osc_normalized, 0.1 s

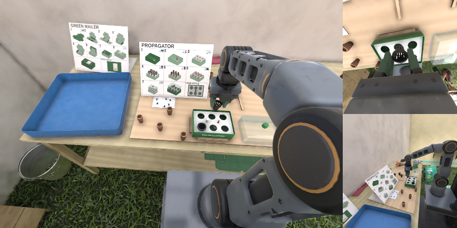R 395 9 122, 0 0 -100, -1 -100 0, 36. Base. Camera 13 171 553, 59 3 -81, 6 -100 0

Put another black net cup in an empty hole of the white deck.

[-0.107, -0.055, -0.008, 0.000, 0.000, 0.000, 0.29, 0.000, 0.000, 0.000]
